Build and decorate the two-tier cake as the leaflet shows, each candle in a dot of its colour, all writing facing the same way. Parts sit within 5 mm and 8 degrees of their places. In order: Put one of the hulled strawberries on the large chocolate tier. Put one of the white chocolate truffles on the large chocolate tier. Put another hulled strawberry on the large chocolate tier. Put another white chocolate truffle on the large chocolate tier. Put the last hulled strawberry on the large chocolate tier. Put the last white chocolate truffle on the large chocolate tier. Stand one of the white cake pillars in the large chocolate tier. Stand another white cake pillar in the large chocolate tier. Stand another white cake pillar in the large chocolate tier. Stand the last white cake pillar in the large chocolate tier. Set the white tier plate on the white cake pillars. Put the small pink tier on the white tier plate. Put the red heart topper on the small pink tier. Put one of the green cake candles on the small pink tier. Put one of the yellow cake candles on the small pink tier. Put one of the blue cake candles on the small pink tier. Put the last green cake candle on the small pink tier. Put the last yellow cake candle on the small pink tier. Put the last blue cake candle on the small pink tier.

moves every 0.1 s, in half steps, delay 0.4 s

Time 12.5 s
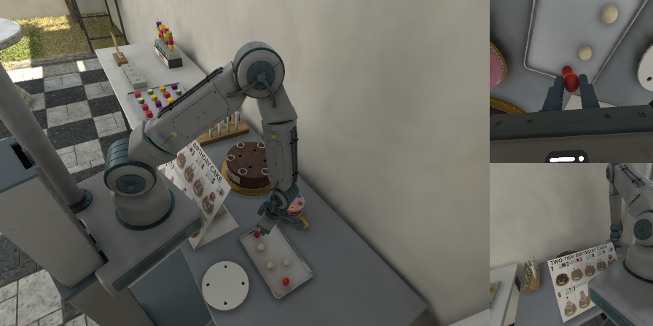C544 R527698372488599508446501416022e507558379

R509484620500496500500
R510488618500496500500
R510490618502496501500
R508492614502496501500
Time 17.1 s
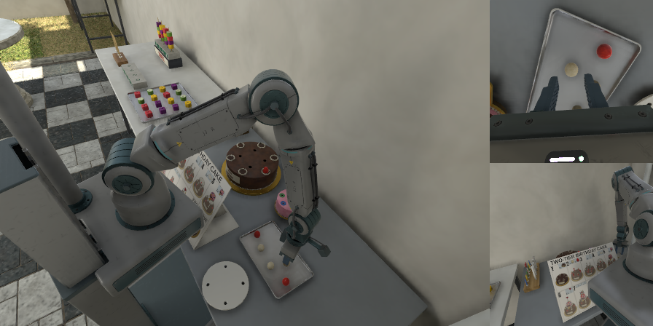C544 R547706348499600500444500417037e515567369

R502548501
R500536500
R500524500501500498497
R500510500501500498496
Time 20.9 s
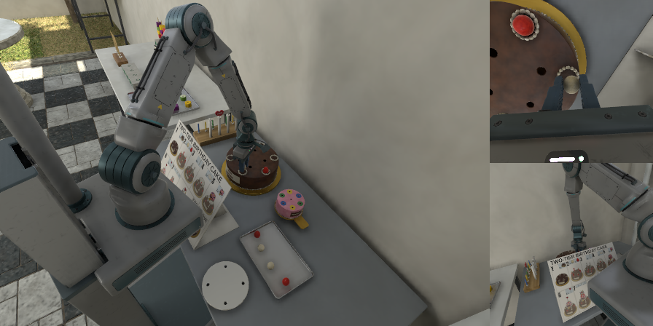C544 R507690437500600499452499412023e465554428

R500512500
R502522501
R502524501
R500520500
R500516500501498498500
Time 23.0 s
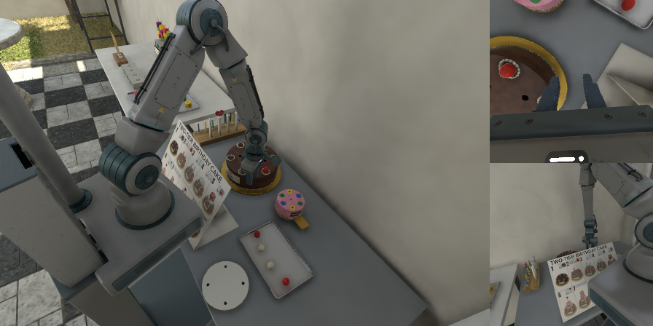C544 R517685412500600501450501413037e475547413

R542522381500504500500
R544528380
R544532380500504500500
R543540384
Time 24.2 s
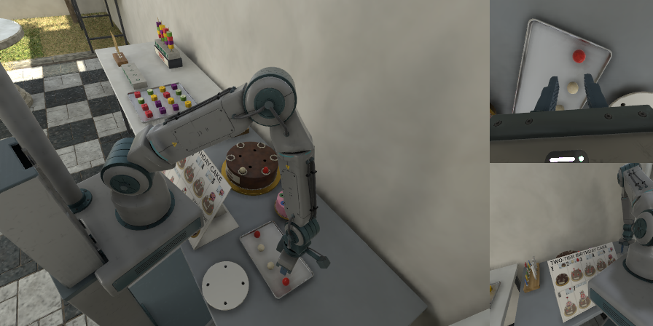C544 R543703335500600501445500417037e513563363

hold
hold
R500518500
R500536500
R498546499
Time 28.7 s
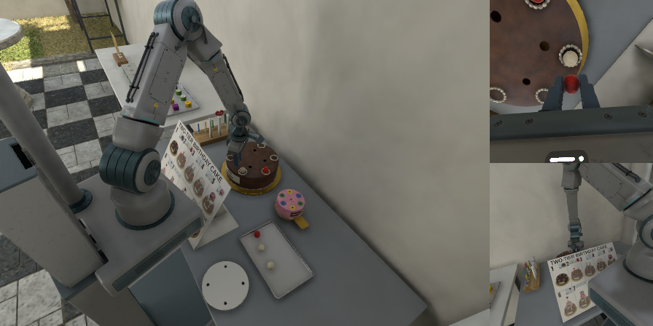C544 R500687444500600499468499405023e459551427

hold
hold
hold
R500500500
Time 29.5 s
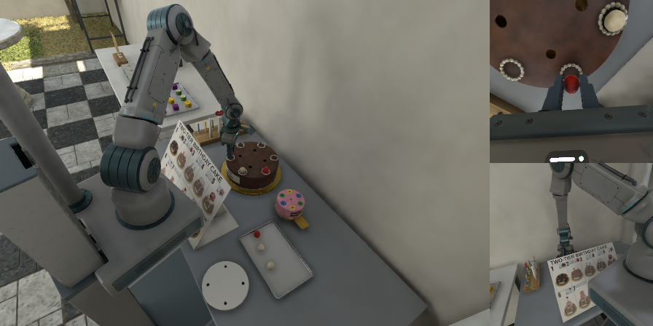C544 R494691459500600500471500404023e452557435

R500514500500498500511
R500506500
hold
hold
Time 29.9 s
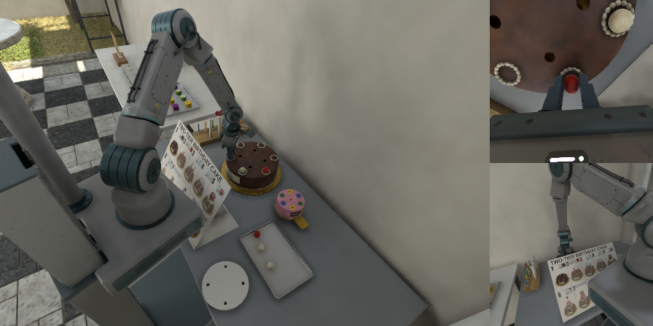C544 R494695459500600500471500404023e453560437

R498490499
R500468497
R514448486e483468480
R537438466
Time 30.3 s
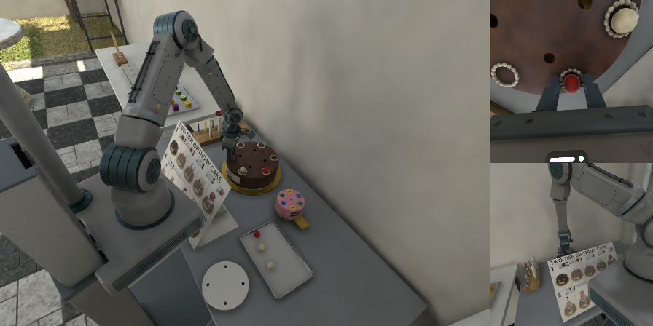C544 R494696459500600500471500404034e454561438

R557448438500498503500
R574470413500498506500
R578492398500498506500
R572506393500496506500
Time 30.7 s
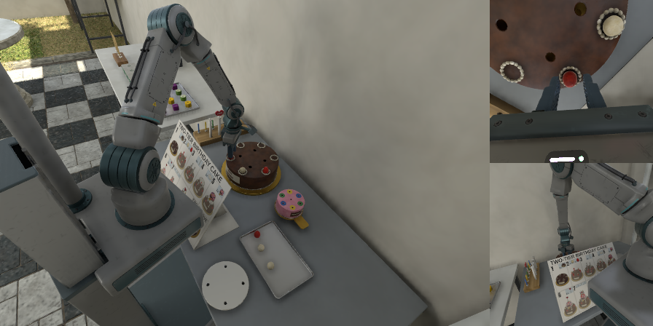C544 R496689457500600500472500404034e452557435

R564512390502496504503
R560516386500498503500
R555520382500498503500
R548524381500496506500e578514445
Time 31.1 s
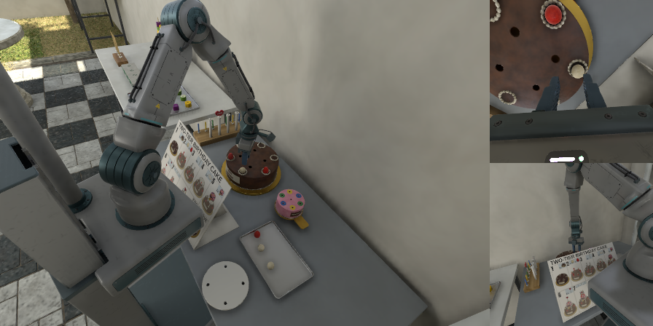C544 R512683438497600501473500404034e464551425

R544526380500496506500e575518443
R537528379e571520434
R531530377500498503500e568522429
R524530376500496506500
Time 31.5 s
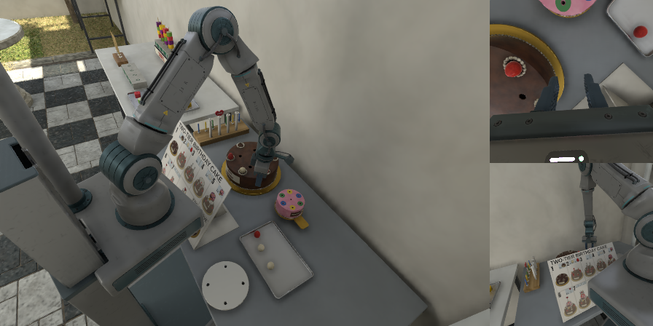C544 R524687412494600502475500403037e482551413

R519532375500496506500
R512534374500498506500
R505534376500498503500
R497534380500498503500
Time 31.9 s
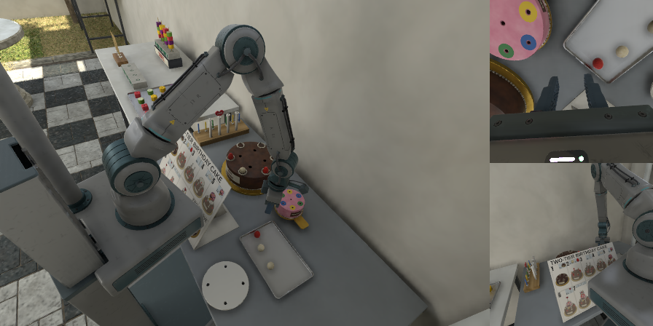C544 R532694385490600502478500403037e497555399

R493532400500498503500
R494528430
R495518462499498502500
hold
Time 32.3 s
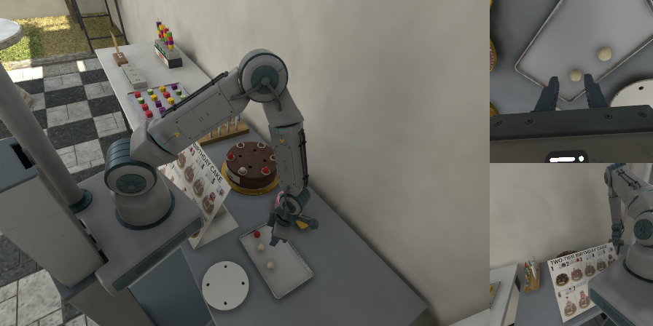C544 R533701358487599503480500402037e510561381

hold
R500500500
hold
R500510500
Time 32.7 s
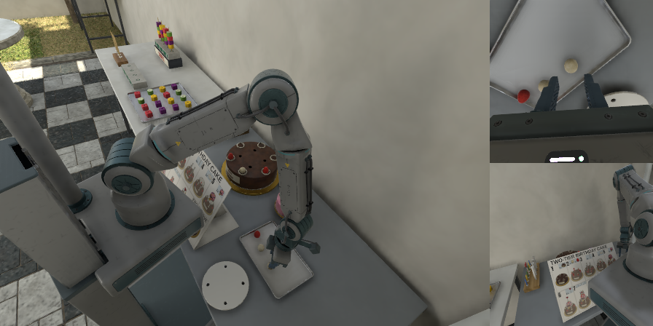C544 R532706345485599503481500402037e515567368

R499528502
R499542502
R500550500
R500544500
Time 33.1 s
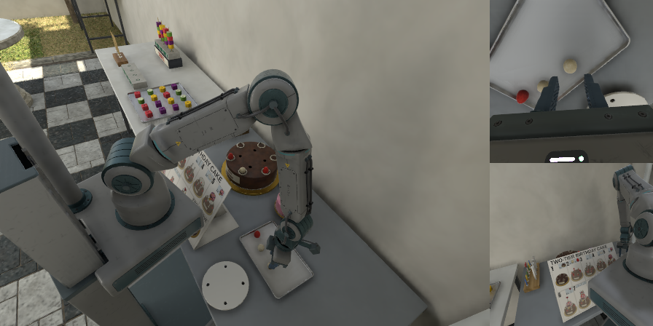C544 R532706345485599503481500402037e515567368

R500530500
R499516502501502498497
R500506500501502498496
R500500500500500500500
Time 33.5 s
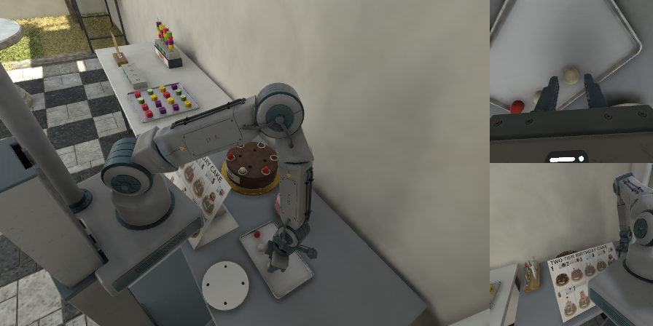C544 R532716345485599503481500402037e519573366

R500500500500498500497
hold
R500500500500500500497
hold
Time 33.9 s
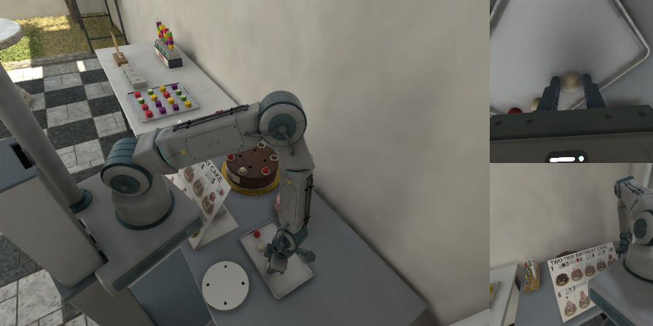C544 R532719345486599503480500402033e521577364

R500500500500500500497
hold
R500500500500500500497
hold
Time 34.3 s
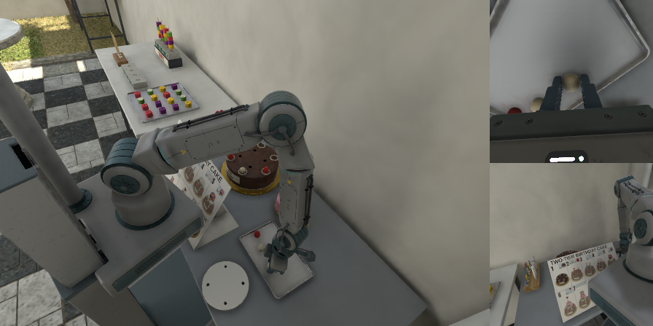C544 R532719345486599503481500402027e521577364

hold
R499488502
R496468507
R491450532
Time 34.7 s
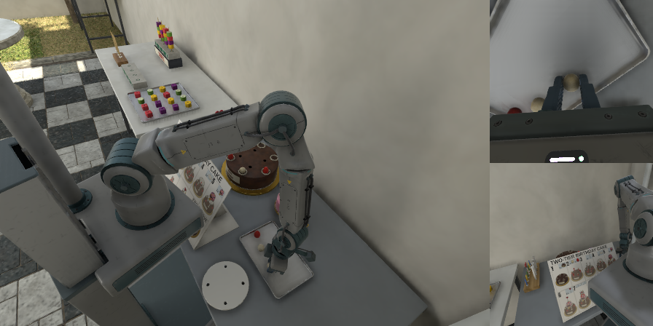C544 R532719345486599503481500402023e521577364

R486440566
R481440597500498500500
R478444610e448450595
R474450614499498502500e444456597
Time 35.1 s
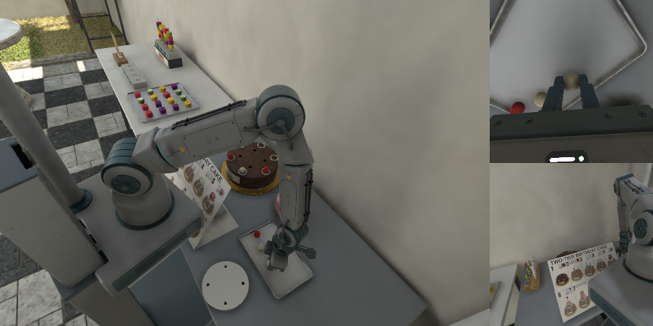C544 R531714346486599503481500402023e519574365

R474454617499496502500e441462589
R474460617e440466580
R474464617500498500500e438474576
R475468620e437480572
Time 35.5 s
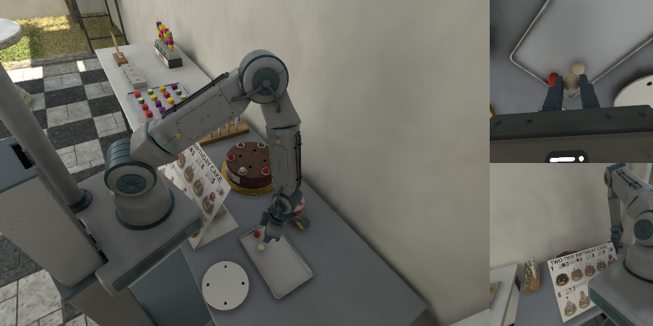C544 R528702367486599503482500402023e510562381

R475472623503496500500e435486568
R475476623e439492563
R476478624500498500500e441496560
R475482623500498500500e444502557
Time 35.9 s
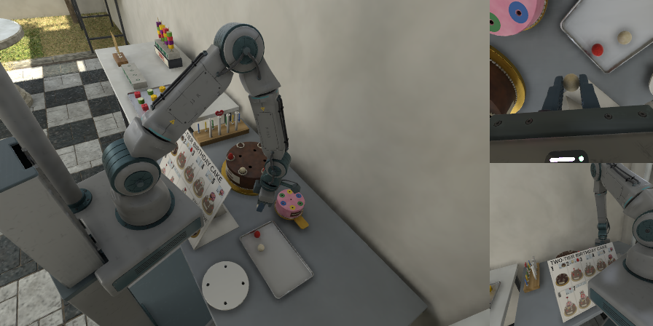C544 R522693393486599502484499401023e497555399

R475486623
R476490624502498501500
R475494626500496500500
R475500626
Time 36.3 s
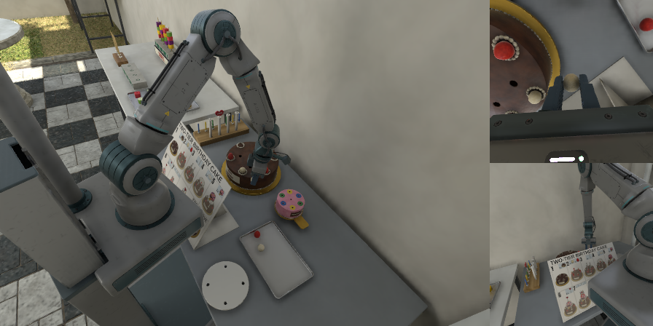C544 R517688421486599502486500401023e483552414

R474502624500498500500
R475508623503498500500
R476514618503496500500
R480518598
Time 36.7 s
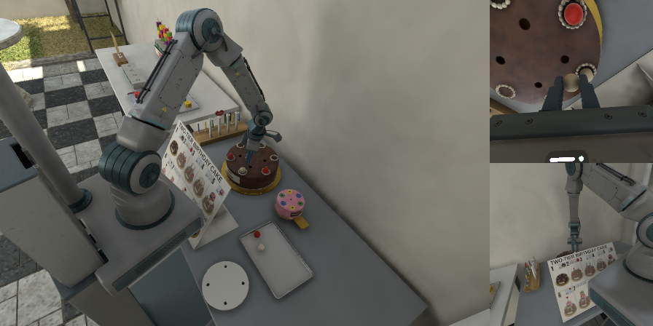C544 R511686448485599501488499401023e472556426

R487518568
R495514537
hold
R499502502
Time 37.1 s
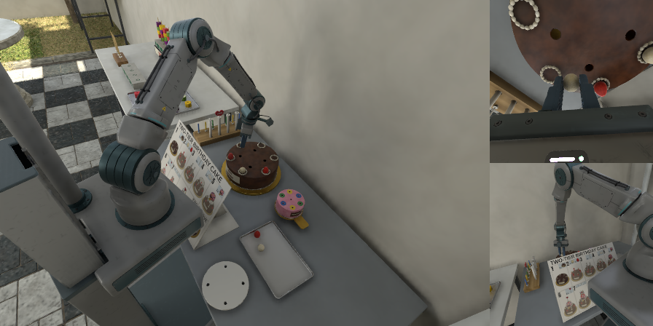C544 R506688474485599501490500400023e465564436

hold
hold
hold
R501514498
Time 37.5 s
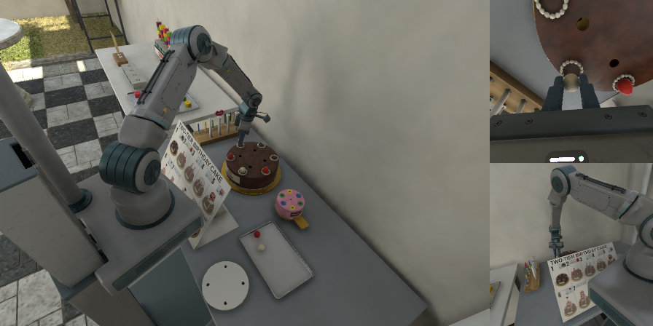C544 R505690481485599501491500400023e463570441

R501530498
R501530498
R500520500500500500511
R500510500
R500504500
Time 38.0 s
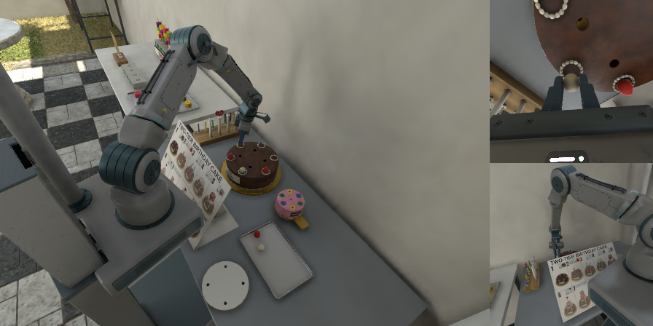C544 R505691481485599502490500400023e464571441

hold
R498500499
R500482497
R502462488
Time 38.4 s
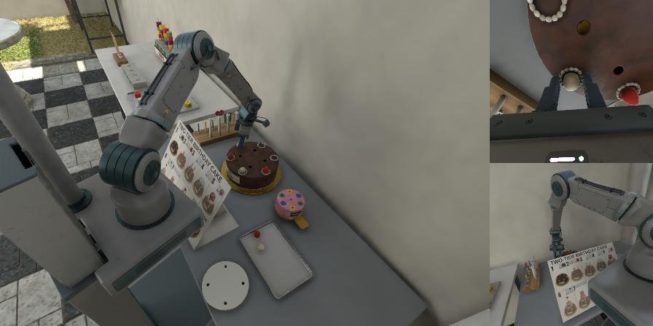C544 R505696481485599501490500400034e465574442

R507450454500510503500e494452474
R513452414500522503500
R516462391502528504500
R520476381500530506503
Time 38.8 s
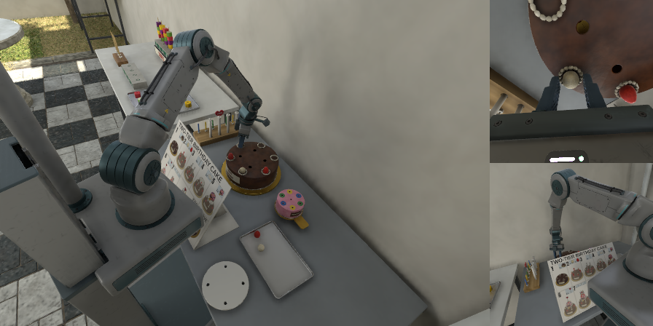C544 R505694480485599501490500400034e465573441

R519488378500530506500
R519496378500530506500
R519502375500530506500
R521508376500530506500
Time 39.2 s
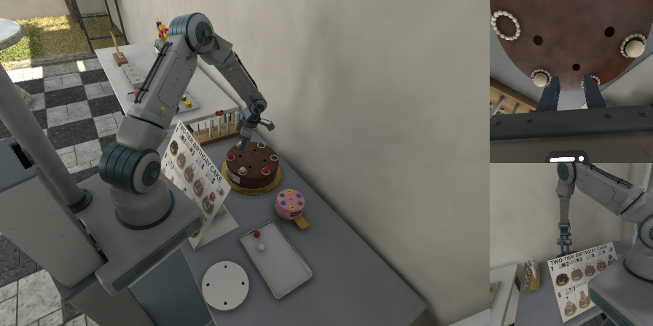C544 R507685462483598505475501403034e466561433

R521516379502530504500
R520522381502530504500e558500447
R520526381502528504500e562510448
R518532382502528504500e567516442
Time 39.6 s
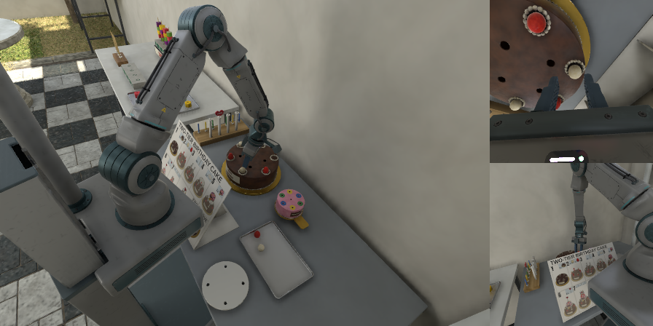C544 R512684435481598510453500412037e475553421

R519540385502530504500e574526434
R519544388505530504500e575534430
R518548392505528504500e573542428
R517550402503524503500
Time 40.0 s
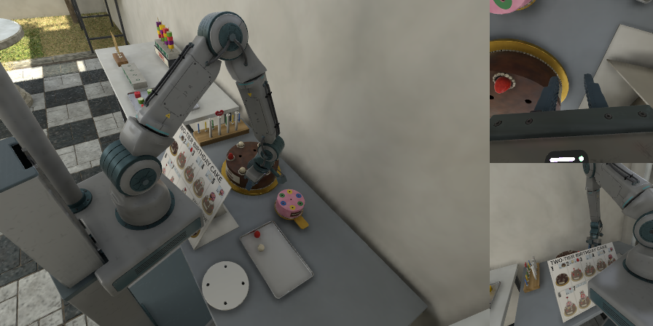C544 R516688412481597516437500423037e487552408

R512544429502516501500
R506534458500510500500
R504518483
hold
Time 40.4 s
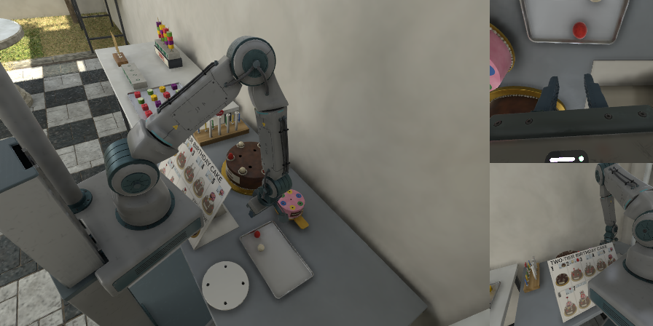C544 R520699384483596523420500440037e504559393

R500500500
hold
R500504500
R500518500
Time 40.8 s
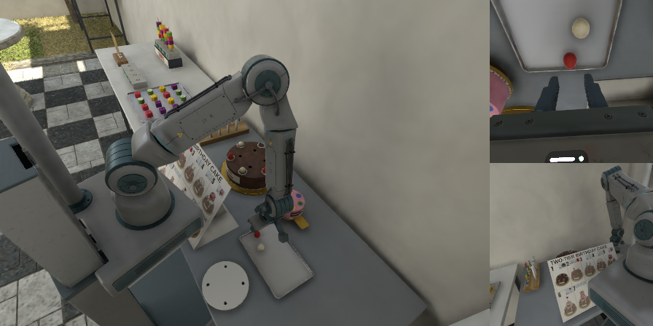C544 R522705376484596525416500446037e512566385

R502536501
R502548501
R502550501
R500538500
R500524500500500500497
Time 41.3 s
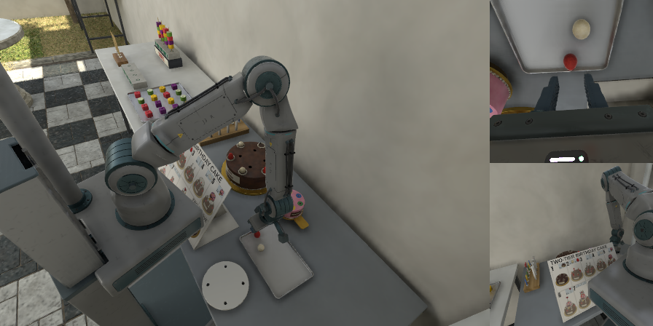C544 R522707376484596525416500446037e513567385

R500510500500500500496
hold
R500500500500500500497
hold
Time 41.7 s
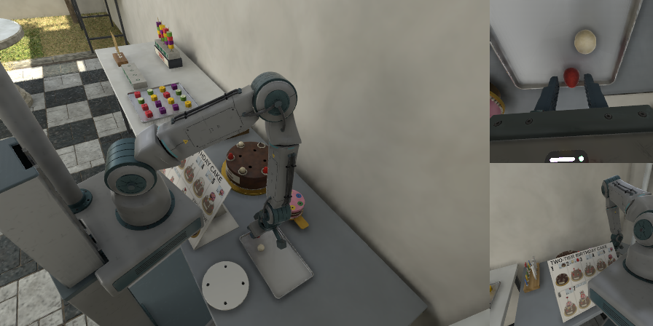C544 R522717376484596525416500446037e518576383

R500500500500500500497
hold
R500500500500500500497
hold
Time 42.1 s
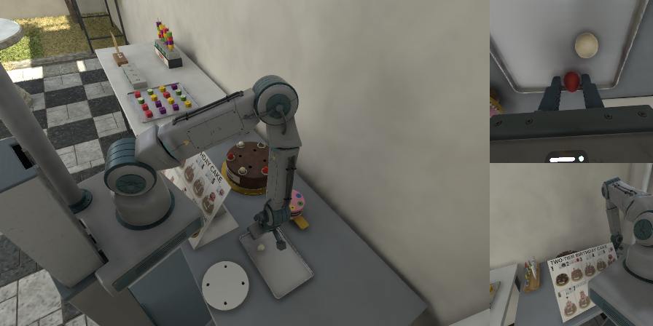C544 R522718376484596525416500446030e518577382

R500500500500500500497
hold
hold
R500496500
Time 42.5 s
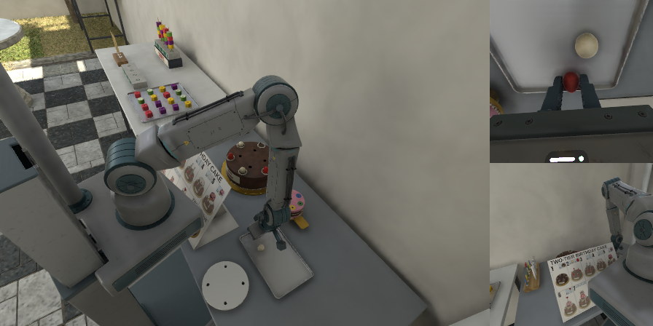C544 R522718376484596525416500446024e518577382

R499476502
R499452507
R501426533500498500500
R504410561
R506412586500498500500
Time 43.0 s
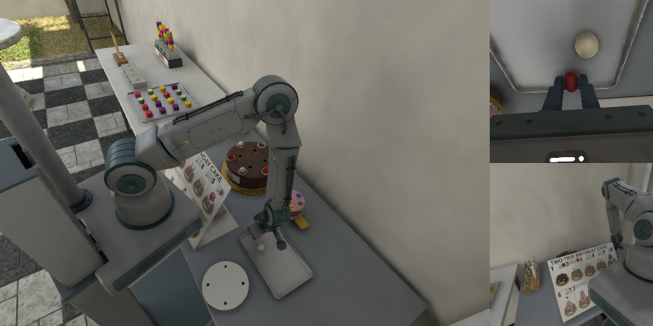C544 R522718376484596525416500446023e518577382

R506424602
R507438613500496500500
R507448619
R509456623500496500500
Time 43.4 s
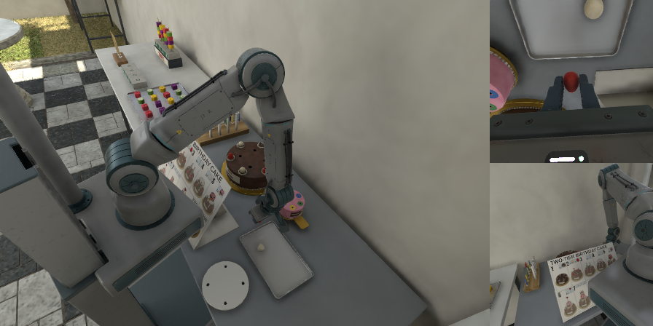C544 R523701385484596525417500445023e509564389

R509466626e450496562
R509476628500498500500e457508560
R508482630500496500500e464516556
R508490630e472524555
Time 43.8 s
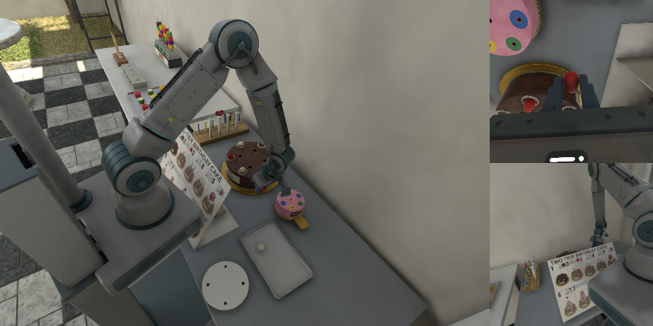C544 R524688410483596524418500443023e494554403

R509496628503498500500e478534554
R510506631503496500500
R508514630
R509522626501498498500
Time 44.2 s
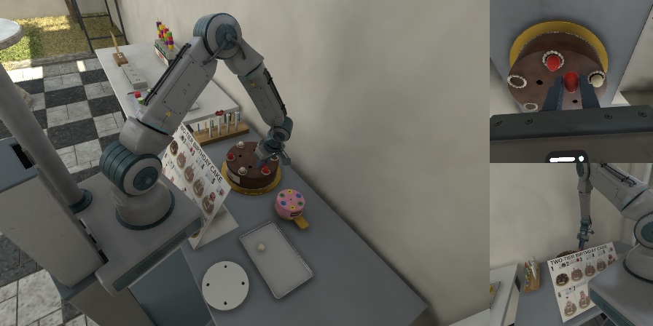C544 R526682438482596523420499440023e484555416

R508530614501496498500
R506530586
R506526552
R503516521
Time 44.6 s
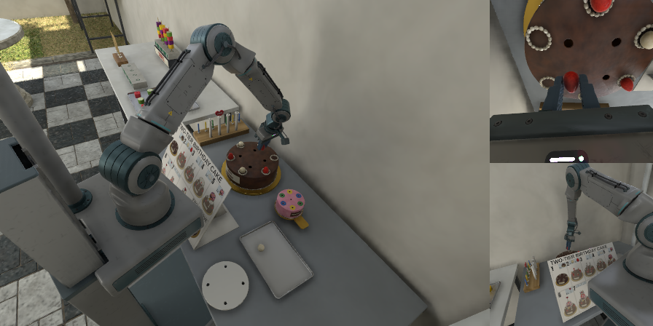C544 R528684467481596523421499439023e480564428

R500506506
hold
R501498498
hold
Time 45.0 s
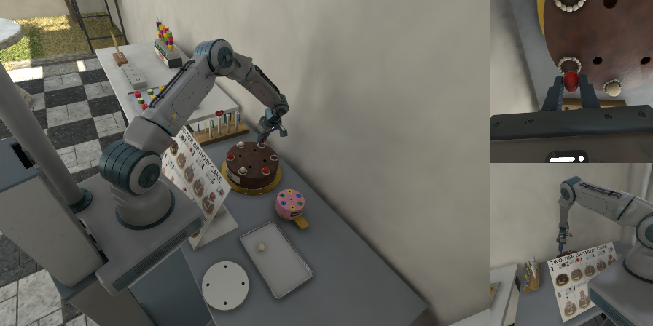C544 R529690483481596523422500437023e480577436

hold
hold
R501500498
hold
hold
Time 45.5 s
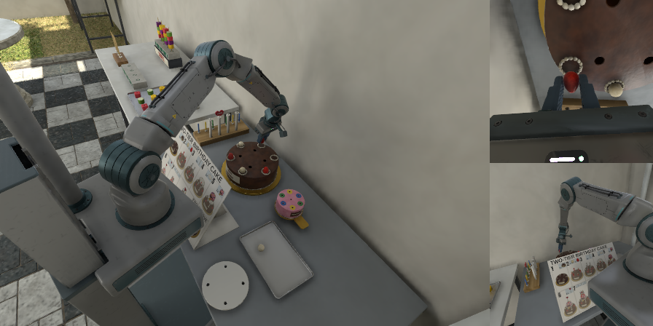C544 R529690483482596523422500437023e480578436

hold
R500514500
R500528500
R500528500
R500520500500500500511
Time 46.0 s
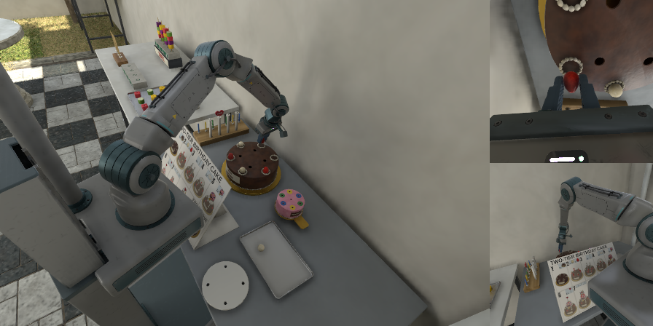C544 R529690483482596523422500437023e480578436

R500510500
hold
hold
R500498500
